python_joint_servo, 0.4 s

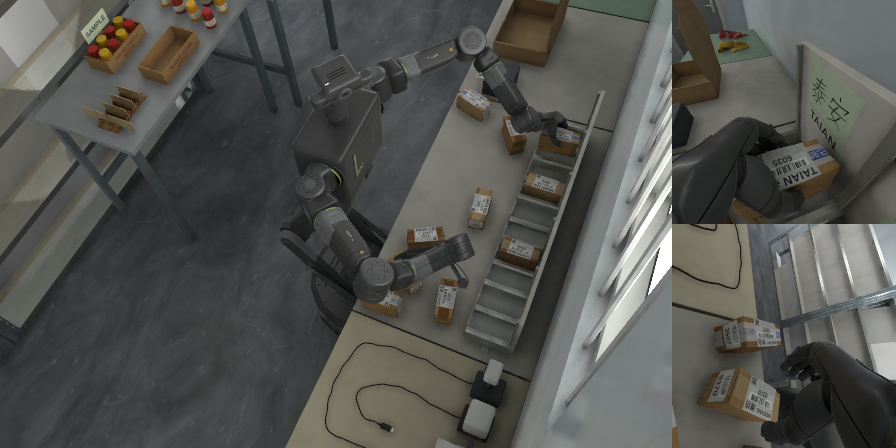R joints 92 37 -112 97 -59 106 4, 308 -206 144, -38 27 -89, -70 -71 8, 69, tips 15 4 124, 21 88 126, 4 88 126, -13 89 122, -27 90 109. L joints 98 50 -128 84 -134 66 -24, 592 456 137, 53 0 -85, 0 -100 0, 52, tips 15 -12 124, 21 -79 126, 4 -79 125, -13 -78 122, -27 -86 109. Torso joints 365. Base. Camera 656 -985 1888, -32 41 -86, 89 43 -12
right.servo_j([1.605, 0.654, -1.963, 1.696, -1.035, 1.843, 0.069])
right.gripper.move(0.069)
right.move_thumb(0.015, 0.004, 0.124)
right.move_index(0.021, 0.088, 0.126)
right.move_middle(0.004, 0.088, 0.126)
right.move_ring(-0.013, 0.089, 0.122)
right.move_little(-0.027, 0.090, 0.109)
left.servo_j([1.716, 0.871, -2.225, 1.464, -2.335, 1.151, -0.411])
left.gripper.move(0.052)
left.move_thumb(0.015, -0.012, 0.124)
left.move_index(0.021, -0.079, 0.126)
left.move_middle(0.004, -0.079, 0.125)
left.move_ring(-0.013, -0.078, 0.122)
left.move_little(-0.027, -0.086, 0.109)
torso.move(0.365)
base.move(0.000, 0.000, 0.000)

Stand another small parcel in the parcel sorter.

right.servo_j([1.589, 0.613, -2.028, 1.720, -1.105, 1.774, -0.140])
right.move_thumb(0.015, 0.005, 0.125)
right.move_ring(-0.013, 0.090, 0.122)
right.move_little(-0.028, 0.091, 0.109)
left.servo_j([1.696, 0.861, -2.226, 1.450, -2.348, 1.138, -0.389])
left.gripper.move(0.037)
left.move_thumb(0.017, -0.026, 0.123)
left.move_index(0.020, -0.072, 0.125)
left.move_middle(0.004, -0.075, 0.125)
left.move_ring(-0.013, -0.075, 0.121)
left.move_little(-0.027, -0.085, 0.109)
torso.move(0.368)
